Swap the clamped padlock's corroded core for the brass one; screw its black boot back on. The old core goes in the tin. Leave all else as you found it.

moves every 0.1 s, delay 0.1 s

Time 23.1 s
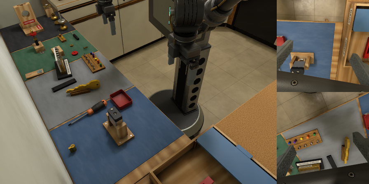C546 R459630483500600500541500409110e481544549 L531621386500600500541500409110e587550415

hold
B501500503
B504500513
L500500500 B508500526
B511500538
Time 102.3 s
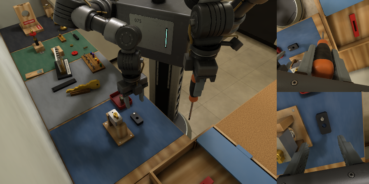C546 R490669393502600496584500555056e437582426 L537613357500600500500500400029e587544398

R499534500502498501500
R500522501501498501500
R500512501
R500505501
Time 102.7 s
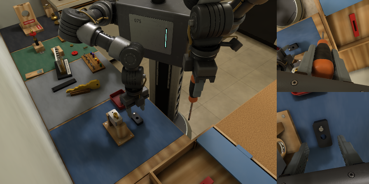C546 R490684393500600500582500558056e439592421 L537613357500600500500500400029e587544398

R500502500
hold
hold
hold
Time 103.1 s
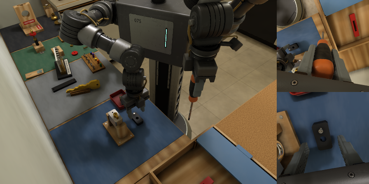C546 R490685394500600500581500558056e440594421 L537613357500600500500500400029e587544398

R500505500
R500511500
R500517500
R499520500
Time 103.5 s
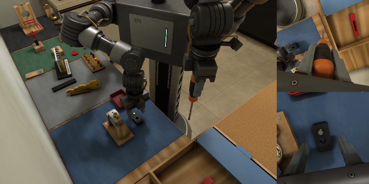C546 R490688394500600500581500558056e440595421 L537613357500600500500500400029e587544398

R499518500e502510497
R500513501
R500507500
R500504500
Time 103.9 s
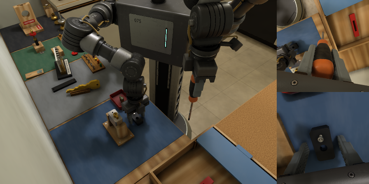C546 R490695393500600500581500558056e440600419 L537613357500600500500500400029e587544398

hold
hold
hold
R500500501500501500460
R500500501500501500460
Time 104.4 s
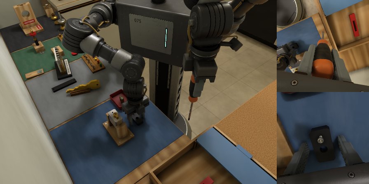C546 R490696393500600500581500558056e440600419 L537613357500600500500500400029e587544398

R500500500500500500460
R500499500500500500460
R500499500500500500462
hold
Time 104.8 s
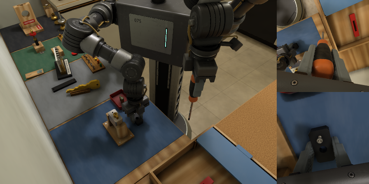C546 R490696393500600500582500558033e440601419 L537613357500600500500500400029e587544398

R500495501
R500487501
R499474499
R496460497
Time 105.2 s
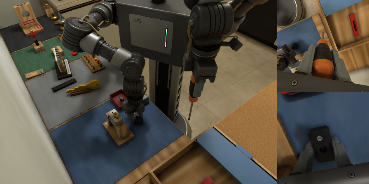C546 R490694394500600500582500558033e440599419 L537613357500600500500500400029e587544398

R493451495
R492446494e497463514
R487446491e500456518
R482449487e501456521
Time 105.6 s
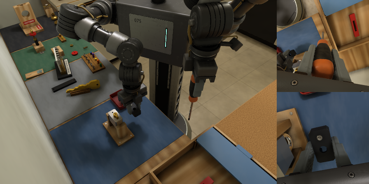C546 R487675392500600500582500558033e438586424 L537613357500600500500500400029e587544398

R474461480500499500500e498470517
R464478474e494487509
R464494474
R473506480
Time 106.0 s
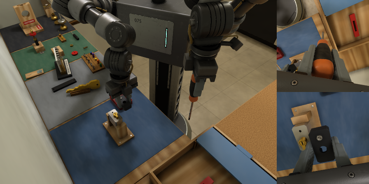C546 R477658384500600500581500558033e437574431 L537613357500600500500500400029e587544398

R486512490
R496511497
R500507500
R501504501
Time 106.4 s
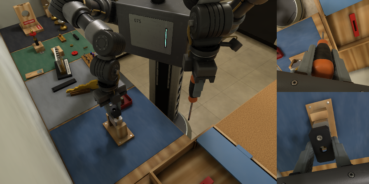C546 R469662379500600500581500558033e435576430 L537613357500600500500500400029e587544398

R500502500
hold
hold
hold
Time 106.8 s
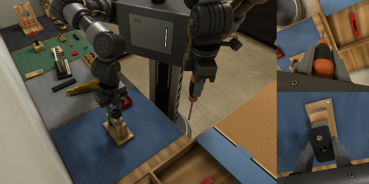C546 R469663379500600500581500558033e435577429 L537613357500600500500500400029e587544398

hold
hold
hold
R499502501
R499504501
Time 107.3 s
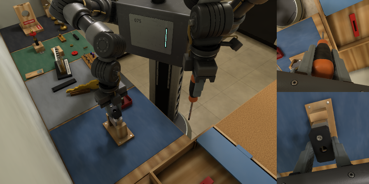C546 R470663379500600500581500558033e435577429 L537613357500600500500500400029e587544398

R500505501
hold
R500502500
R500502500
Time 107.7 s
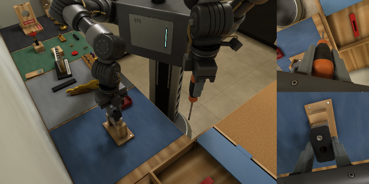C546 R469664379500600500581500558033e435578429 L537613357500600500500500400029e587544398

hold
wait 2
R500500501
R500500502
R500501501
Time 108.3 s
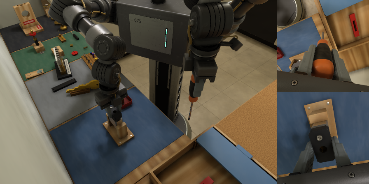C546 R469665379500600500581500558033e434579429 L537613357500600500500500400029e587544398

hold
R500502500
R500502500
R500503501
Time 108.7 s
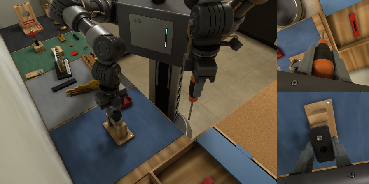C546 R469666379500600500581500558033e434579428 L537613357500600500500500400029e587544398

R500502501
hold
R500500500
hold
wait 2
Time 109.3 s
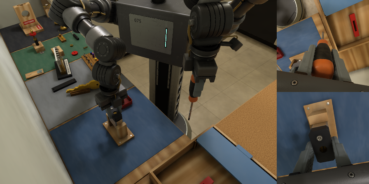C546 R469667379500600500581500558033e434580428 L537613357500600500500500400029e587544398

R500501500
R500502500
R500502500
R500502500
R500502500
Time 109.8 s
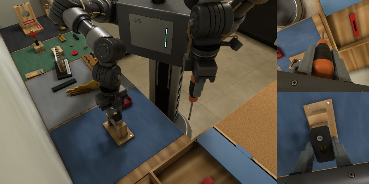C546 R469667379500600500581500558033e434580428 L537613357500600500500500400029e587544398

R500502500
hold
hold
R500502500500501500526
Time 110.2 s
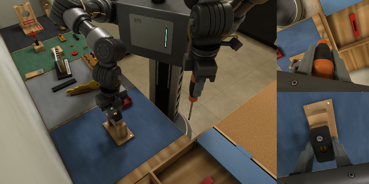C546 R470668379500600500581500558033e434580428 L537613357500600500500500400029e587543398

hold
hold
hold
hold
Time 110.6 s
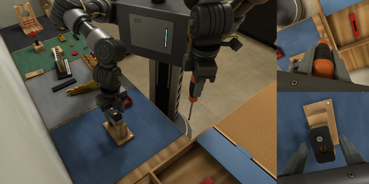C546 R470668379500600500582500558059e434581427 L537613357500600500500500400029e587544398

hold
R500494501
R500482500
R499472501500491500500
R498468503500477500500e506473513
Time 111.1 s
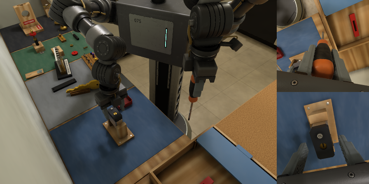C546 R469664379500600500581500559059e434579428 L537613357500600500500500400029e587544398

R497471505500462500500e506472515
R496478506500450500500e505475515
R495486508500444500500e503478515
R494490508500441500500
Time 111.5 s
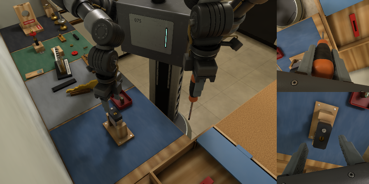C546 R468653381500600500535500594059e437568434 L537613357500600500500500400029e587544398

R493492509500442500500
R493493509500442500500
R493494509499443503500 L493500503
R492495508495445507500e508478518 L480501507
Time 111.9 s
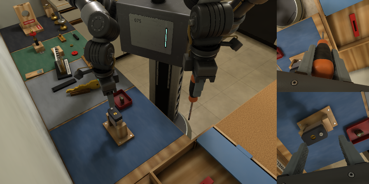C546 R466650384500600500464500593059e437561440 L537613357500600500500500400029e587543398

R492496506489448510500e505475523 L464501513
R492496504483452511500e496476526 L449502519
R493495503478455509500e484480528 L441503522
R495494502475458505500e470486529 L438503522
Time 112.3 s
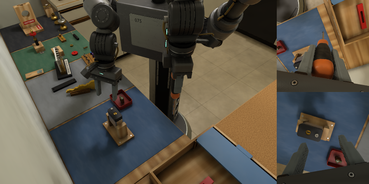C546 R463649386492598482409500542059e438551448 L524613362500600500500500400029e579543397

R497494502472460502500 L438503522
R500493502471462498500e430516522 L439503521
R501492503470464494500e409538521 L439504521
R500492504470467489500e401559524 L438504521
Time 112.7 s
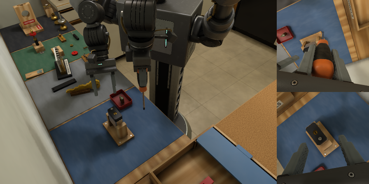C546 R463645388513581442402500478059e420550460 L496615373500600500500500400029e559544398

R499491505470473486500 L438505522
R498489506471482484500 L442506521
R497489506475490485500 L456510516
R497490506480496488500 L476515509
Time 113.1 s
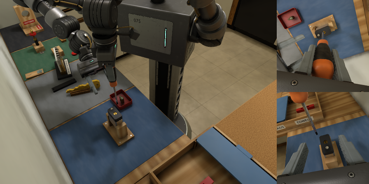C546 R462642390548546425416501446059e383578471 L471618382501600500500500400029e536548403

R498493504486499491500 L492517503
R500496502492500494500 L500514500e501505492
R501498501496500497500 L502509499e503502495
L501505500e502501497
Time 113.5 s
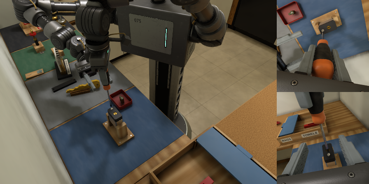C546 R461639392553527419416500445059e371598478 L467624383500600500500500400029e530552403

Le501501498
L500500500
R500500499
hold
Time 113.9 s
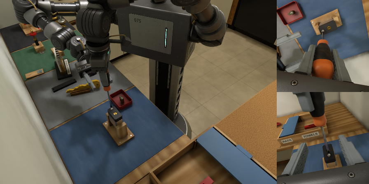C546 R461639392553526419416500445059e371600478 L467625383500600500500500400029e530552402

hold
L501502501
L501505501
L501507500
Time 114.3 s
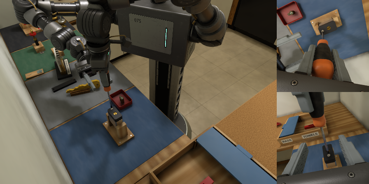C546 R460639392553526419416500445059e371600478 L467626383500600500500500400029e530552401

L501508500501504500500
L501505500500525500500
L500504499500547500500
L500504499500560499500e500491514
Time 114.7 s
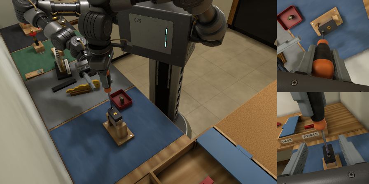C546 R461639392553526419416500445059e371600478 L467627384499600500478500403029e531553400

L500504499499563499500e500490516
L500504499499562499500e500491515
L500504499499562499500e498493512
L500504499499563499500e498496508
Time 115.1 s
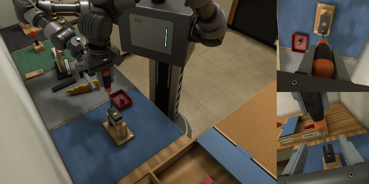C546 R461639392553526419416500445059e371600478 L467627383500600500411500455029e532549406

L499504499499563499500e498499504
L499504498500563499500e498501500
L499504498500563499500e499502499
L499504499500563500500e500501499
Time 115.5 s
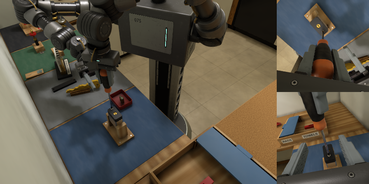C546 R461639392553526419416500445059e371600478 L467627383500600500409500542029e531548408

L500504500499562500500e500501499
L500504500499562500500e500501499
L499504499500563500500e500501499
L499504499500563500500e499501498
